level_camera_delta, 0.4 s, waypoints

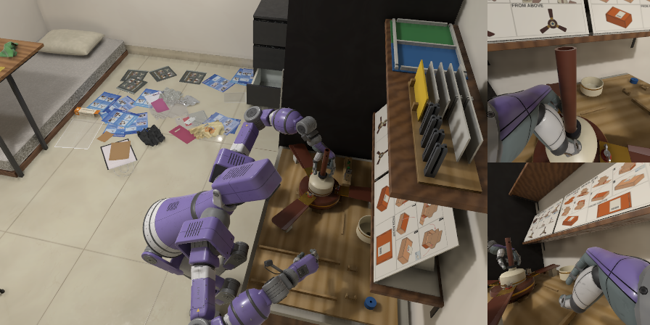R 219 1250 772, 22 57 79, 89 -44 8, 11, tips 15 28 124, 15 65 125, 7 44 74, -10 40 66. L 334 1235 1164, -12 87 -48, -97 0 24, 31, tips 15 -15 124, 15 -78 126, 7 -43 74, -10 -40 66. Base. Camera 2181, -1 71 71, 100 1 0

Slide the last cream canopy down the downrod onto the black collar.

R500500500500500500501t500500500i500500500m500500500r500500499 L502469508500500500501t500501500i500500500m500500500r500500500 B500500500
